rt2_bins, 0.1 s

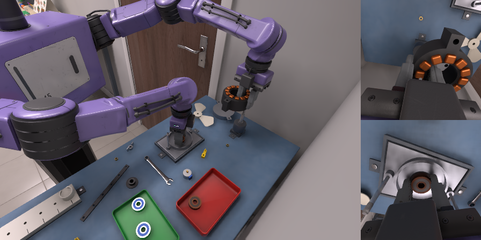R 464 133 28, 0 0 -100, 13 -99 0, 36. L 646 252 172, -1 0 -100, -93 37 1, 28. Base. Camera 646 -289 544, -29 67 -68, 91 41 1

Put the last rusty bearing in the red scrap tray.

0 129 128 136 127 129 128 185 128 128 128 128 128 128 255 128 128 128
